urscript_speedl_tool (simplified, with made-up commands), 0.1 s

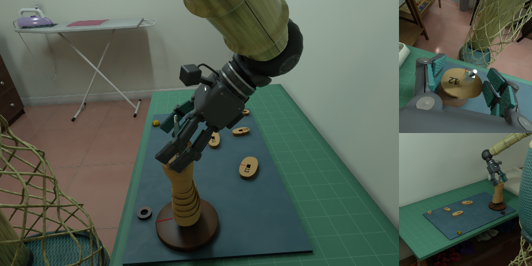R -62 270 389, -71 70 -3, -5 -1 100, 83. Camera 498, -3 54 84, 100 5 0

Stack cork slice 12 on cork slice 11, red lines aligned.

speedl(in_tool([0.004, 0.005, -0.001, 0.00, 0.00, 0.00]), a=5)
rq_move(41)
